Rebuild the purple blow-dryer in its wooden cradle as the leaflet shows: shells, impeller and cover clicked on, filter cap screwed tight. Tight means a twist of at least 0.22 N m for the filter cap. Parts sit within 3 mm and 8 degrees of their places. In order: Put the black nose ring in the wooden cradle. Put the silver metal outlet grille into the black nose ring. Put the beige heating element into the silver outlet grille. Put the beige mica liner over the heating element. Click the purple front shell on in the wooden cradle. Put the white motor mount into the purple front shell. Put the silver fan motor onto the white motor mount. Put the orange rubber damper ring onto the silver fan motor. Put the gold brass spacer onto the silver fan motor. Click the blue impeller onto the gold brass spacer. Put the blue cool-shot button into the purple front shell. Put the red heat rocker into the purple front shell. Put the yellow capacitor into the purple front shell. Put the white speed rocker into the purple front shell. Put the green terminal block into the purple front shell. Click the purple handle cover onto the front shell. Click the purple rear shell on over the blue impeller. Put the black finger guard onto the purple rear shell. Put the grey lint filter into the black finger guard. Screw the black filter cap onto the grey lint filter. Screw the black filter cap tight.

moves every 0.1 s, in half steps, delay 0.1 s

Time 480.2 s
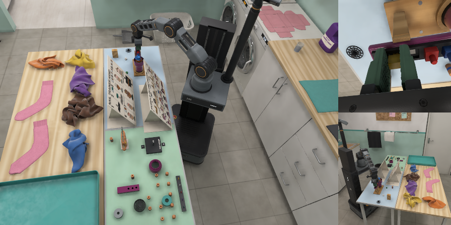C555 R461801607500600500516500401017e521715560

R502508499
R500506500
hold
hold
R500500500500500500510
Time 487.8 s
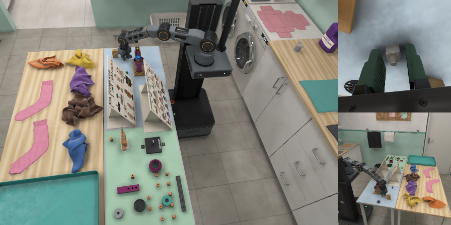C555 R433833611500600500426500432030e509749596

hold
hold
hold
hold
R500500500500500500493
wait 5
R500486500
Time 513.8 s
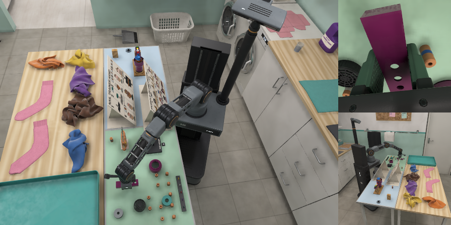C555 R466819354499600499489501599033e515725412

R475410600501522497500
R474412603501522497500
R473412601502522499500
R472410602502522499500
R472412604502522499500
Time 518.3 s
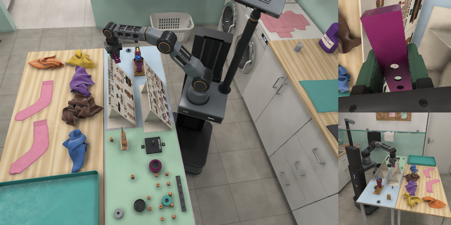C555 R433758542500600500588500547033e514702520

B449500495
B460500495
B472500496
B487500498
hold
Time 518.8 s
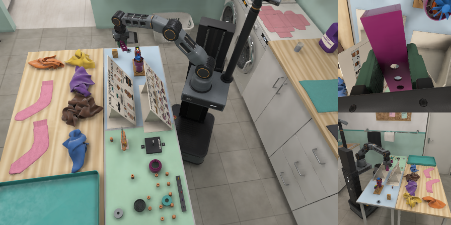C555 R439758566500600500589500546033e519702539

hold
hold
hold
R512514519500504500500 B500500500
R525532541500510500500
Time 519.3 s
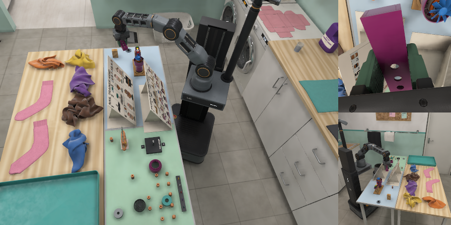C555 R439759566500600500589500545033e520702539

R539552568500516500500
R550566584500522500500
R555576593500524500500
R556576597500524500500
R553570590502522499500
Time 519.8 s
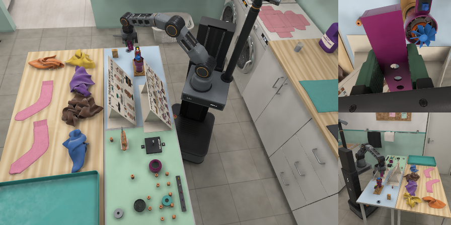C555 R449773584500600500595500531033e523702546

R546566577502518499500
R531566552500512500500
R517568529500508500500
R508562512
R504550503
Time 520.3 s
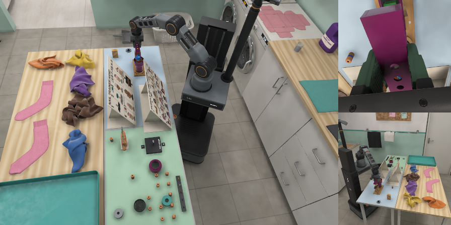C555 R460793601500600499599500516033e523709557

R500526500
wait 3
R500500500
hold
R501500502
hold
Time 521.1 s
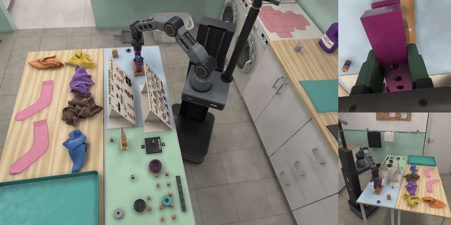C555 R460798601500600500599500516033e522710557

R501500502
hold
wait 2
R499504498
R501508497
R501510497
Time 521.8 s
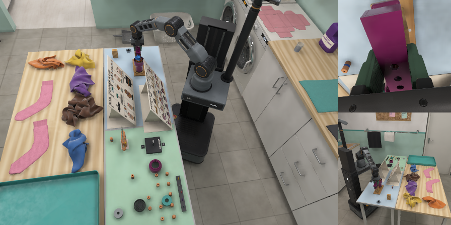C555 R460799601500600500599500516033e522711558

R500510500
R500512500
R500512500
R500510500
R500510500
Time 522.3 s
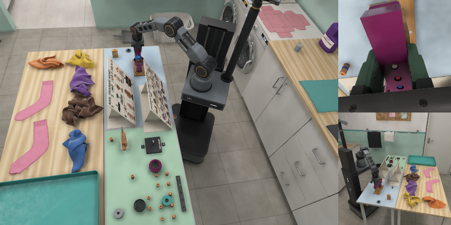C555 R460802601500600500599500516033e521712558

R500510500
R500508500
R500500500
hold
hold
hold
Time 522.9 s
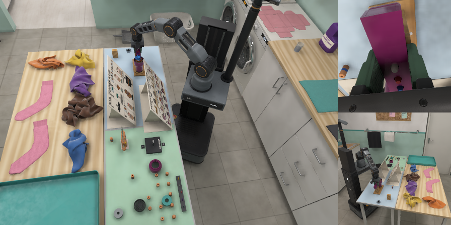C555 R460803601500600500599500516033e521713558

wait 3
R500502500
R500506500
R500510500
R500514500
R500518500
R500522500
R500526500
R500530500
R498500501
hold
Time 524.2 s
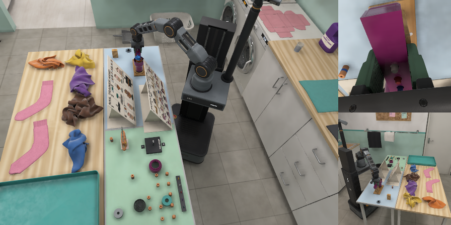C555 R460804601500600500599500516033e521713558

hold
hold
hold
hold
R504500498500500500510
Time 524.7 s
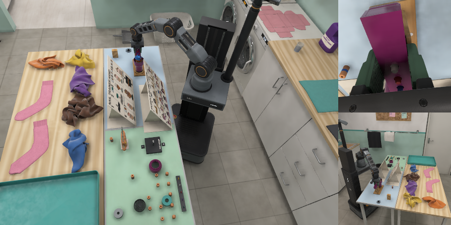C555 R460804602500600500599500516033e521713558

R504500498500500500506
hold
hold
R500500500
hold
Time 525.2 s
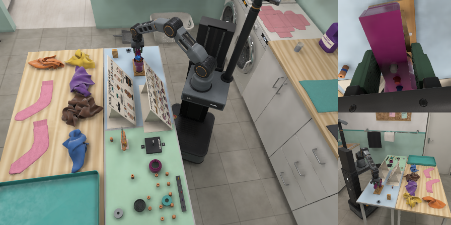C555 R460804601500600500599500516039e521713558

hold
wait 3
R500474500
R501448497
R503430487
R505430470
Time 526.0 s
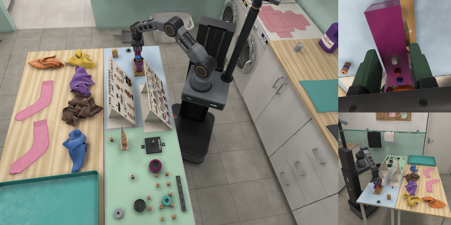C555 R460796601500600500599500516039e523708556

R510436445
R516442422500500500530
R520440402
R520436391
R523434387
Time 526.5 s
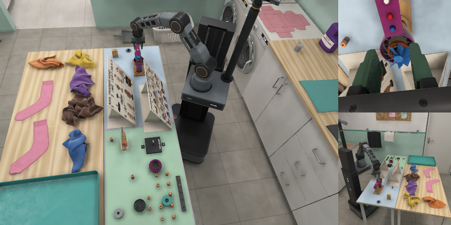C555 R464779582500600501599500516040e533692543

R524434384
R524436384
R523442383
R523460378
R525478373497502499500
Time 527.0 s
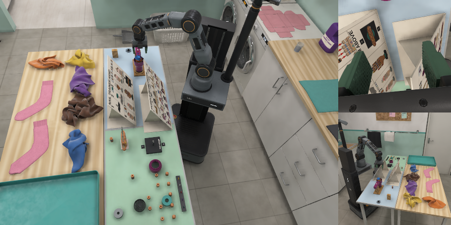C555 R470764555500600501599500516069e544682530

R525492368
R525498368
R526500367
R526500367
R525500368
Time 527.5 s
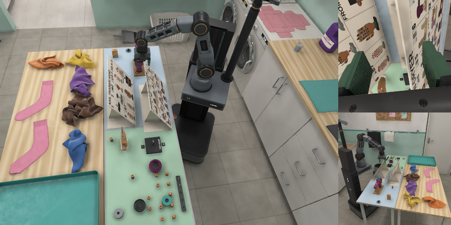C555 R477761517500600501599500515069e556677518

R524500366
R525502366
R526502367
R525500366
R524500366
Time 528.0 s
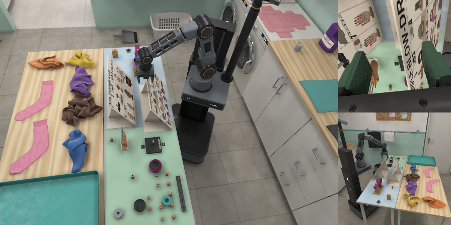C555 R484761486500600501599500515069e557677512

R524502366497502499500
R525502366
R526500367
R527502369
R524512380
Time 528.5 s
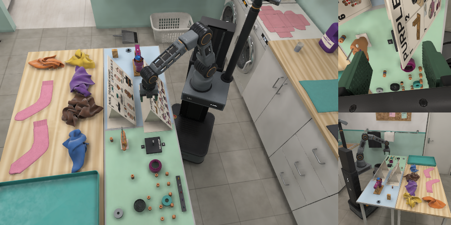C555 R492761448500600501599500515069e552682497

R519522392
R515542407
R516562413
R516578413
R517590406
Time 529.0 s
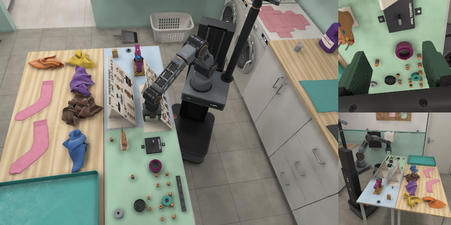C555 R497771422500600501599500515069e546691481

R517600410
R516610418
R514614426
R512616431
R512612435
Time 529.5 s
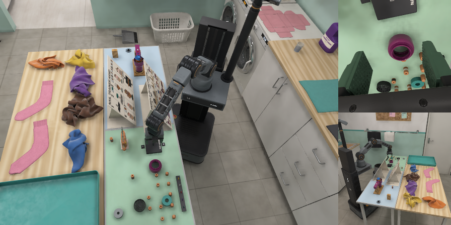C555 R501795402500600501599500514069e542707466

R511602443498502501500
R508578458
R503554471
R502526486
hold
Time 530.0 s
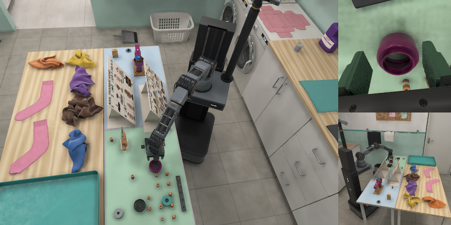C555 R503819389500600501599500514069e540729454

hold
hold
R502504481
R504506464
R505512461
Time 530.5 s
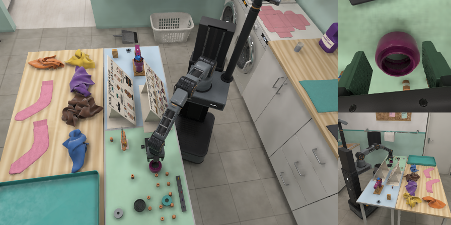C555 R504819386500600500599500514069e540733452

R502514470
R501520484
R501524493
R502516499
R500506500
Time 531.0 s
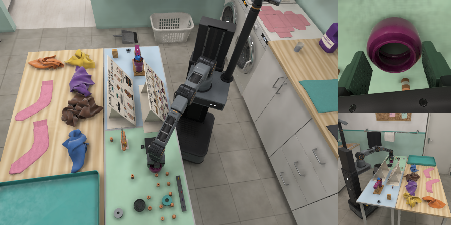C555 R504824381500600501599500514069e541742450

hold
R500500500500500500477
R500500500
hold
hold
hold
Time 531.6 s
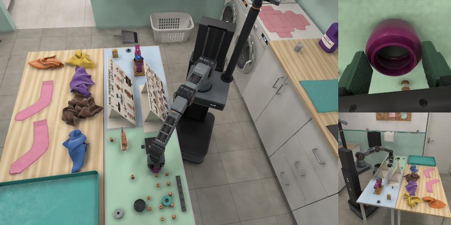C555 R504825381500600500599500514063e541742450

hold
hold
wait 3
R498474501
R498446505
R495420525
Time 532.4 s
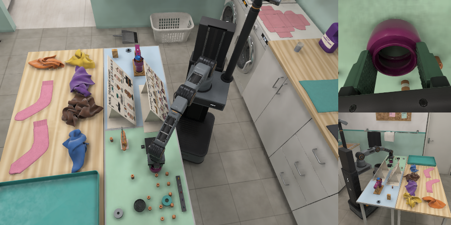C555 R504821381500600500599500514055e541737451

R492410547
R485398564
R485394575500500500500
R485392580
R484390582
